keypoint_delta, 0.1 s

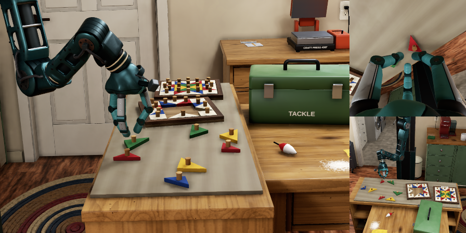R -125 427 1338, 0 100 1, -95 1 -31, 22, tips 0 -19 153, 17 10 152, -17 10 152. Base. Camera 1407, -1 29 96, 100 3 0

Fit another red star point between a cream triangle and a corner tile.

R496504484506500498496500499i500500500m500500500 B500500500
